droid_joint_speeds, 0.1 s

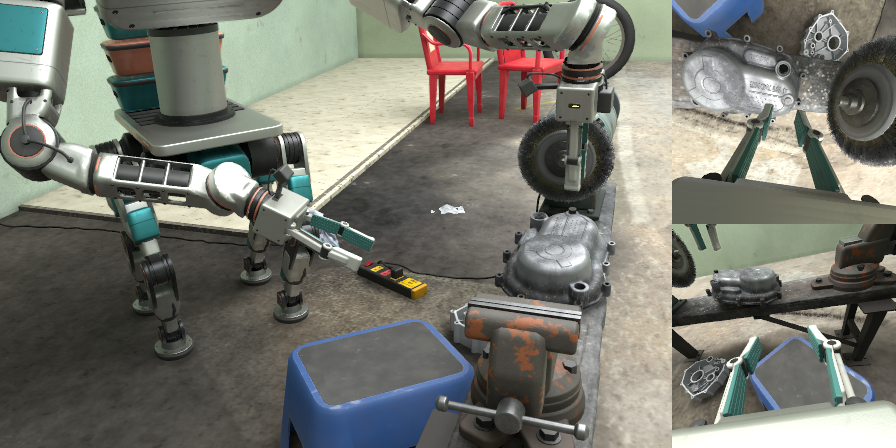R joints 75 19 -76 87 -18 -27 -109, 688 79 425, 65 65 -39, 71 -70 2, 73. L joints 105 25 -35 44 79 -125 -100, 809 462 521, -10 13 -99, -55 82 17, 36. Torso joints 27. Camera 1630 -423 909, -83 41 -37, 46 89 -6

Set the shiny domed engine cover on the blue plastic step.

[0.00, 0.00, 0.00, 0.00, 0.00, 0.00, 0.00, 0.49, -0.08, 0.02, -0.03, -0.07, -0.12, 0.24, -0.18, 0.75, 0.000]
